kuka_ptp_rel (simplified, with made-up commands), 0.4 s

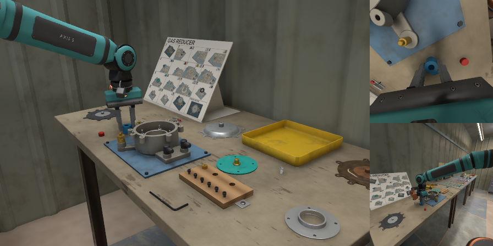R joints -7 10 104 0 67 -61, 710 81 27, 0 0 -100, -93 38 0, 31. Base. Camera 194 -791 383, 62 70 -34, 74 -68 -5

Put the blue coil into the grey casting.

PTP_REL {A1 2.48, A2 -1.66, A3 -3.89, A4 -0.08, A5 5.48, A6 -4.28}
GRIP(26.2)
